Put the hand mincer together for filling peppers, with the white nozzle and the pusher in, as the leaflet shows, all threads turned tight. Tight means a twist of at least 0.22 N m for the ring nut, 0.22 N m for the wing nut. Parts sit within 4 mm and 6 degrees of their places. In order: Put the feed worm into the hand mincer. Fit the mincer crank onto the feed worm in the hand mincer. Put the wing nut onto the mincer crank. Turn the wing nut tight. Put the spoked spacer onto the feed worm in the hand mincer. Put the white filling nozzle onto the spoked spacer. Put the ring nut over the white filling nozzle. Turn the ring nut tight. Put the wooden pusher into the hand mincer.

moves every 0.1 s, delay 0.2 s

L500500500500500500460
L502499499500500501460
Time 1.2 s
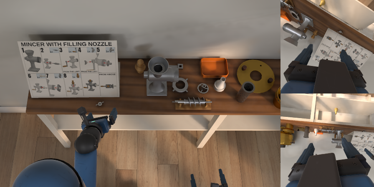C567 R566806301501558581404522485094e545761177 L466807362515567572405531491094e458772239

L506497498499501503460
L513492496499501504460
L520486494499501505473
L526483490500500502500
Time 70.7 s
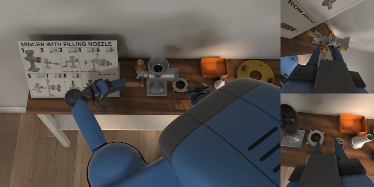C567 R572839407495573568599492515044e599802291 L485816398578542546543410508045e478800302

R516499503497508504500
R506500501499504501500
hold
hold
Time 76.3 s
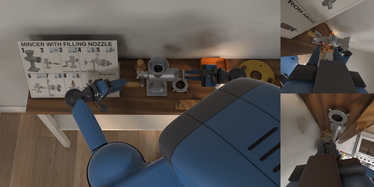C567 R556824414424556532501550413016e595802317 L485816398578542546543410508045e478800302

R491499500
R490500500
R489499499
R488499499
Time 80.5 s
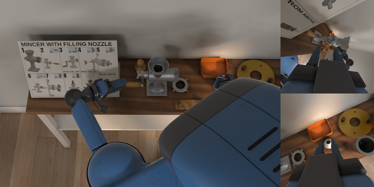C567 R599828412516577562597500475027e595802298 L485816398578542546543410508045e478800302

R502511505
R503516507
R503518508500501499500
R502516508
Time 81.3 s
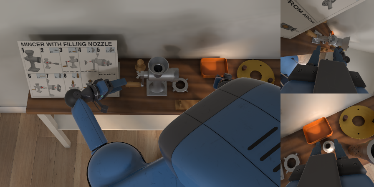C567 R601838416517577562597500474045e595803301 L485816398578542546543410508045e478800302

hold
R500501500
hold
hold
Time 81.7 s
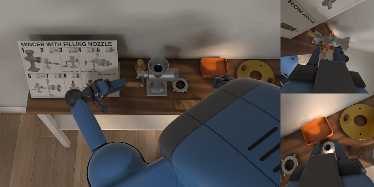C567 R601840417517576562597500474045e595803301 L485816398578542546543410508045e478800302

hold
R500499500500500500460
R500499500500500500460
R500499500500500500460
hold
R500500500500500500466
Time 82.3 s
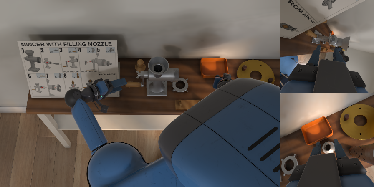C567 R601840417517577562597500474034e595803301 L485816398578542546543410508045e478800302

hold
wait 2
R500499500
R500496500
R499491500500501503500
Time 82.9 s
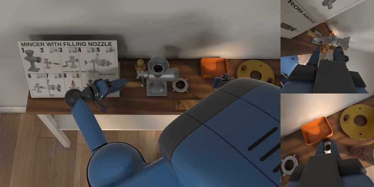C567 R601840417517577562597499474023e595803301 L485816398578542546543410508045e478800302

R496485500500502508500
R490484500498506518500
R482488500496511531500
R476492500493515540500
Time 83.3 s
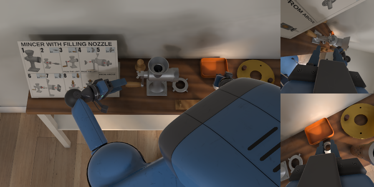C567 R599835417509579560594513469023e595803303 L485816398578542546543410508045e478800302

R472493499490516546500
R470491498486516548500
R471489497482515547500
R472487496479513545500
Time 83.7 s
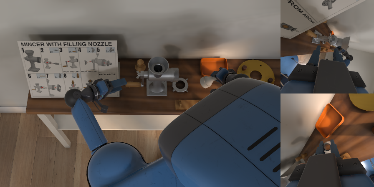C567 R587831417468580551559559444023e595803310 L485816398578542546543410508045e478800302

R474485496476511543500
R479486496478508536500
R486490496484504525500
R492494497491502514500
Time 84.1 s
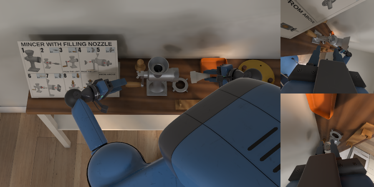C567 R576825415430562535509556418023e598802318 L485816398578542546543410508045e478800302

hold
hold
hold
hold
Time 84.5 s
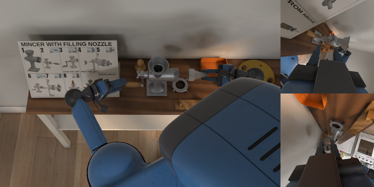C567 R574824414423556532501550414023e598802319 L485816398578542546543410508045e478800302

hold
R497500500
R493500500
R486500500
R481500500
R481500500500500501500
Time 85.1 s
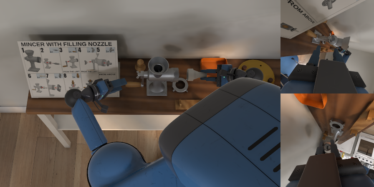C567 R572824414423556532501550414023e598802319 L485816398578542546543410508045e478800302

R483500500
R486500500
R488500499
R489499499
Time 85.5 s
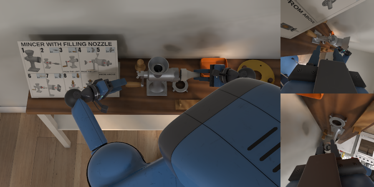C567 R564824415423556532501550414023e596802318 L485816398578542546543410508045e478800302

R489499500
R489499500
R490499500
R493499500
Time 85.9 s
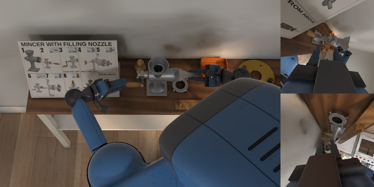C567 R559824414423556532501550413023e596802317 L485816398578542546543410508045e478800302

R496499500
hold
hold
hold
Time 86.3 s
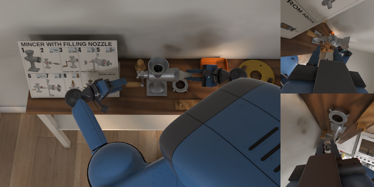C567 R557824414423556532501550414023e596802317 L485815398578542546543410508045e478800302

R496500500500500500540
R496500500500500500540
R496500500500499501540
R496500500500499501540
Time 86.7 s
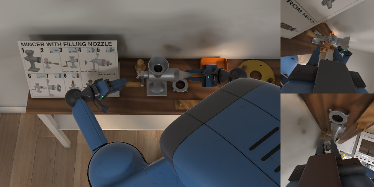C567 R557824414424556532501550414023e596802317 L485815398578542546543410508045e478800302

R496500500500500500540
R499500500500500500540
R501499500500500500540
R501499500500500500531
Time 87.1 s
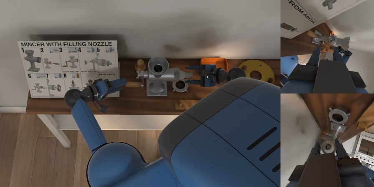C567 R555824414423556531501550414063e595802317 L484816398578542546543410508045e478800302

hold
hold
hold
hold
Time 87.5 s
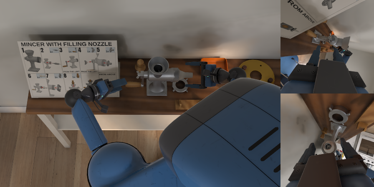C567 R556824414423556531501550414094e595802317 L485816398578542546543410508045e478800302

R502499499
R505498498
R511495497
R519490495
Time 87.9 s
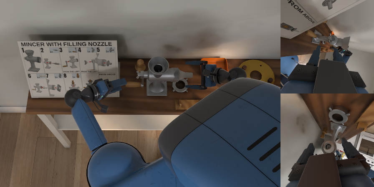C567 R557824414423556531501550414094e596802317 L485816398578542546543410508045e478800302

R524492494503500496500
R526501494507499489500
R524514495513496478500
R521527496519492467500
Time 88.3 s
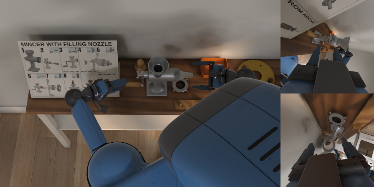C567 R566822412427560534506554416094e596802315 L485816398578542546543410508045e478800302

R517532497522488461500
R514532497521485458500
R508528496519482457500
R501524495518478458500
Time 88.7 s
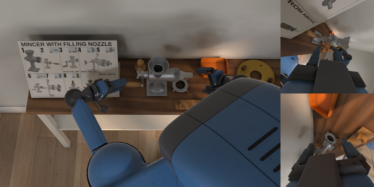C567 R574835410460579546552561440094e595803305 L485816398578542546543410508045e478800302

R490519496516478460500
R478513498516479463500
R466507501516483468500
R457503503516488475500
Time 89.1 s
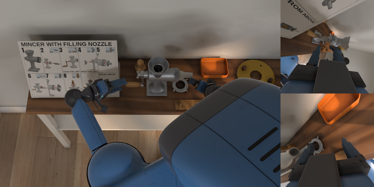C567 R568844409495579562596521481094e597802298 L485816398578542546543410508045e478800302

R458498504515491483500
R469497503511495490500
R483498502506498495500
R494499501
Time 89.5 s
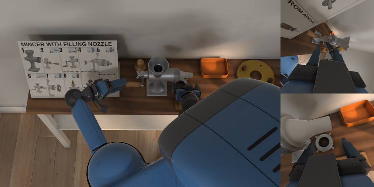C567 R553843410504566575600501493094e598803301 L485816398578542546543410508045e478800302

hold
hold
hold
hold
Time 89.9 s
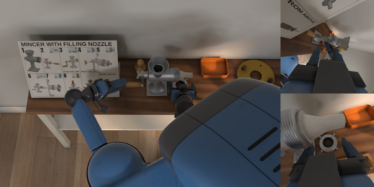C567 R552843411505565576600500494094e598803302 L485816398578542546543410508045e478800302

R500503501
R501506503
R501509506
R500512509
R501514509
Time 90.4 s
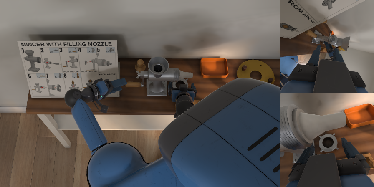C567 R552846412505565576600500494094e597803303 L485816398578542546543410508045e478800302

R501514508500499501500
R500512507
R500509506500500500500
R501506504
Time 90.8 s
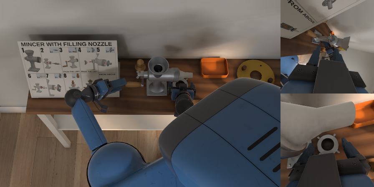C567 R552851415504565576600501495094e595803306 L485816398578542546543410508045e478800302

R501504502
hold
hold
hold
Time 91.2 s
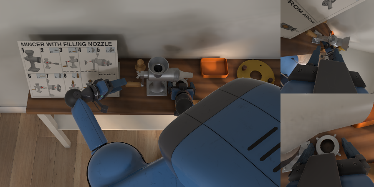C567 R552854417504565576600500494094e594803307 L485816398578542546543410508045e478800302

R500500500
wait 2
R500499500500500500460
R500499500500500500460
R500500500500500500460
hold
R500500500500500500460
R500500500500500500490
R500499499500500500490
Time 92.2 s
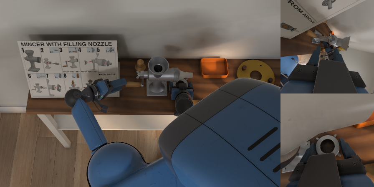C567 R552854417504565576600500494078e594803307 L485816398578542546543410508045e478800302

R501498498500500500490
R502495497
R505490492
R509485486500501502500
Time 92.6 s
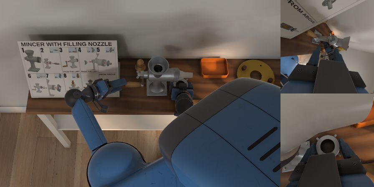C567 R553853416504565576600500494078e595803306 L485816398578542546543410508045e478800302

R515483484498504510500 L500499499
R520482484496507520500
R523482485493511530500
R524483488490515538500
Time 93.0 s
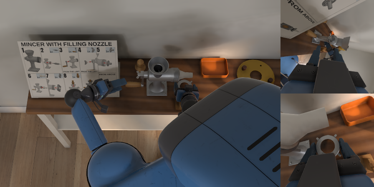C567 R560845409495569573597521486078e600802297 L485815398578542546543410508045e478800302

R523484493489518542500
R520484499489519543500
R515482507489518544500
R509478515491515544500
